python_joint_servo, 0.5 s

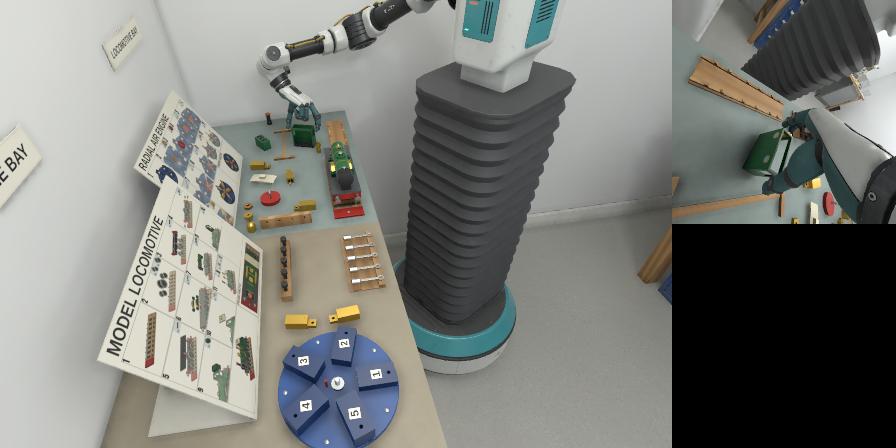R joints 4 59 81 95 -106 -135, 306 -481 923, 20 15 -97, -61 79 0, 91, tips 15 -6 125, 24 100 126, 7 99 125, -10 40 66, -21 39 60. Torso joints 449. Base. Camera 885 581 1553, -40 -62 -67, -80 59 -8
arm.servo_j([0.073, 1.028, 1.414, 1.650, -1.851, -2.356])
arm.gripper.move(0.091)
arm.move_thumb(0.015, -0.006, 0.125)
arm.move_index(0.024, 0.100, 0.126)
arm.move_middle(0.007, 0.099, 0.125)
arm.move_ring(-0.010, 0.040, 0.066)
arm.move_little(-0.021, 0.039, 0.060)
torso.move(0.449)
base.move(0.000, 0.000, 0.000)

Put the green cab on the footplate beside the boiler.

arm.gripper.move(0.076)
arm.move_thumb(0.015, 0.001, 0.125)
arm.move_index(0.024, 0.092, 0.126)
arm.move_middle(0.006, 0.090, 0.125)
arm.move_little(-0.021, 0.039, 0.059)
